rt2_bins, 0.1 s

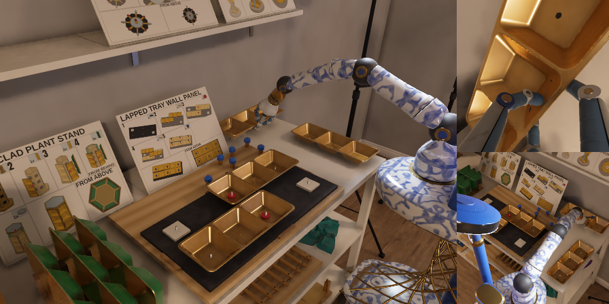R 807 75 63, 53 2 -84, -84 -2 -54, 42, tips 0 9 134, 33 21 147, -32 21 146. Base. Camera -184 1306 810, 60 -63 -50, -72 -69 1

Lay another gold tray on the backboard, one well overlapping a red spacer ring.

0 124 128 142 128 128 128 207 128 128 128 128 128 128 128 128 128 128 128 128
